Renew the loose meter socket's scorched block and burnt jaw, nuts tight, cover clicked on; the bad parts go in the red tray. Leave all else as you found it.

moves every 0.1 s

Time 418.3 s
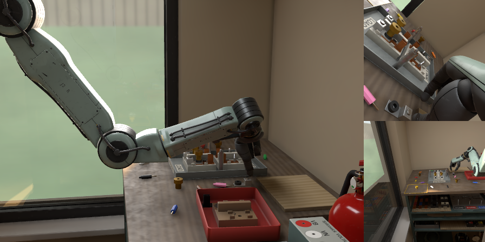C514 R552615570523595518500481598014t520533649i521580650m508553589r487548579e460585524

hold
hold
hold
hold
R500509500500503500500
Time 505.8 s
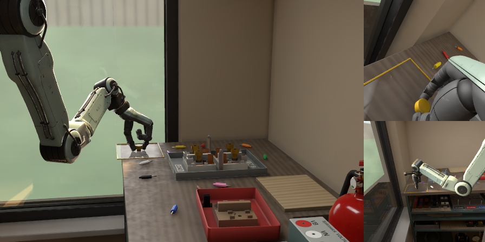C514 R460621654500600500591500542010t520535648i521576650m508552583r487548574e413594559

R501470499m500500496r500500497
R504463497m500500496r500501497
R514464492
R524471486m500500497r500501497
R534480479
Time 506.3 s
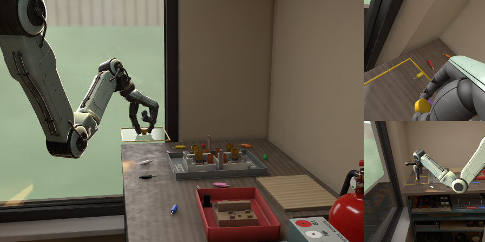C514 R467604649500600500591500542010t520535648i522576650m508552578r487549570e416592563

R541488474t502518495m500501498r500501498
R546491472
R548491471m500502499r500502499
R548491470
R549491470
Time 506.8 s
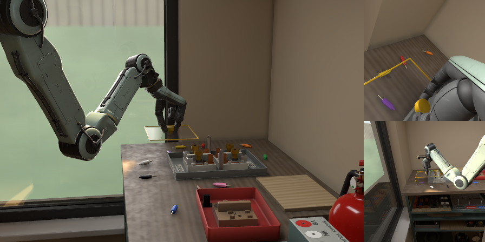C514 R493599633500600500591500542011t520535648i522576650m508554576r487552568e427592559

R549491470
R548491470
R548491470500499499500
R547491471
R542491474
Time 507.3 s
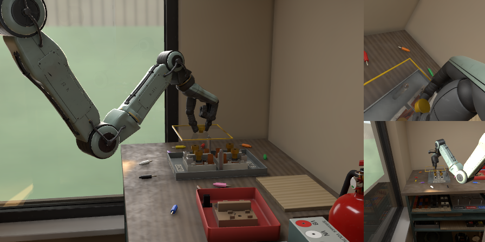C514 R520595617500600500590500543011t520535648i522576650m508554576r487552568e440589555

R534494479
R523500486
R512506492
R505511497
R501514499500500500500
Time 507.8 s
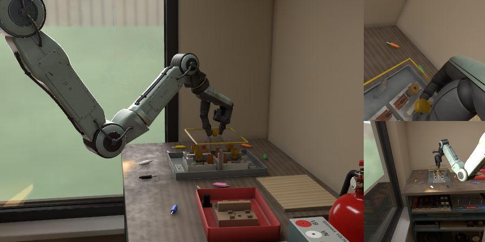C514 R529597611500600500590500543011t520535648i522576650m508554576r487552568e446587552

R499510500
hold
hold
R500499500
hold
R499501500500501499500
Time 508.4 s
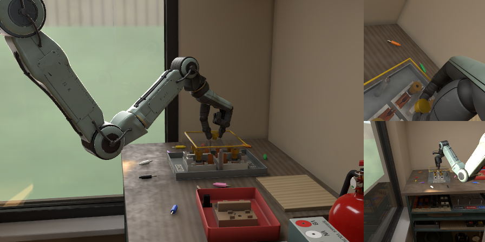C514 R529599611500600500590500543011t520535648i522576650m508554576r487552568e445588551

R498502500500502498500
R499502500
R501502500
R502503500
R502503499
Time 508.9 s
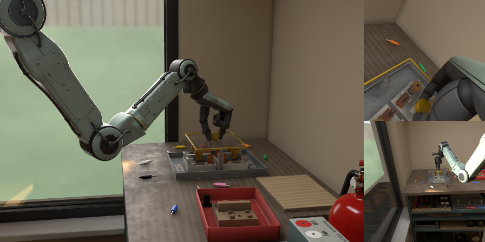C514 R529601612502600500591498541011t520535648i522576650m508554576r487552568e443589551

R502502499
R501502500
R501502500
R500503500
R500503500
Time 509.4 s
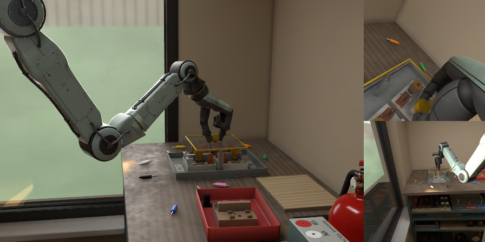C514 R529602611502600500591498541011t520535648i522576650m508554576r487552568e443589550

R499503500
hold
hold
hold
hold
R500503500
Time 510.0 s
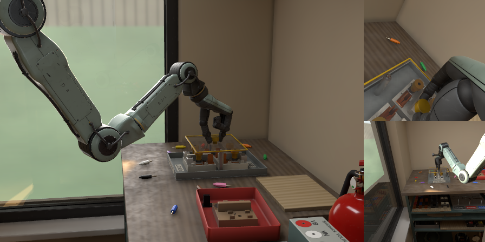C514 R529603612502600500591498541011t520535648i522576650m508554576r487552568e443589550

R500507500
R500511500
R500516500
R500519500
R500522500
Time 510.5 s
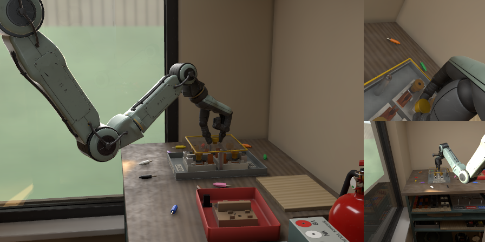C514 R529603612502600501591498541011t519535648i521576650m508554576r487552568e442589550

hold
hold
R500516500
R500510500
R500504500
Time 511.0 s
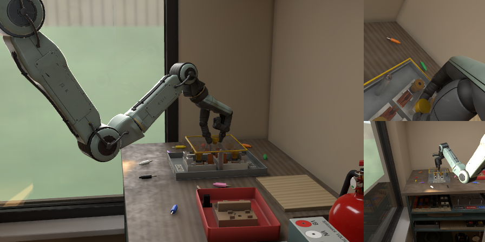C514 R529603612501600501591499541011t519535648i522576650m508554576r487552568e443589550

R500500500
R500498500
R500496500
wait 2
R500498500
R500499500
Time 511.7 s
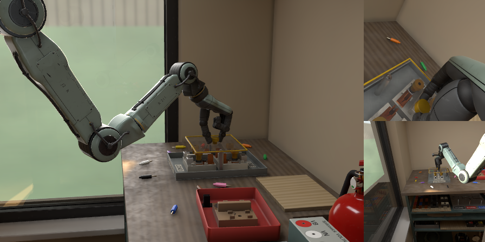C514 R529603612502600500591499541011t519535648i522576650m508554576r487552568e443589550

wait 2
R500500500t501510498i501491498
Rt500501500i500500501
Rt500499500i500501500
hold
Rt500499499i500500499
Rt500499500i500501500
Rt500496500i499505500m500500501r500500501
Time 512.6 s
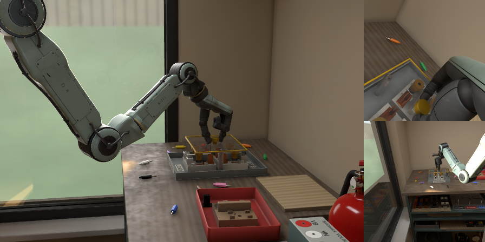C514 R529603612502600500591498541015t519532648i521578650m508554576r487552568e443589550

Rt500492500i498509500m500499506r500498505
Rt500490500i498511500m500498509r500497508
Rt500489500i499512500m500498509r500497508
Rt500489500i500511500m500500507r500499506
Rt500489500i500511500r500500504
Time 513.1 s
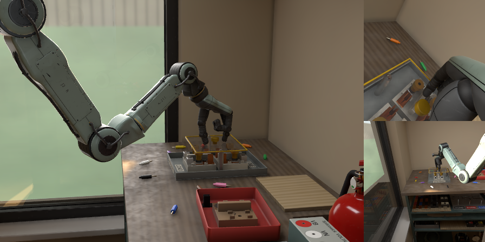C514 R529603612502600500591498541035t519519648i519594650m508552587r487548577e443589550

Rt500489500i500511500m499500503
Rt501491500i500509500
Ri500505500
Rt500498500
hold
hold
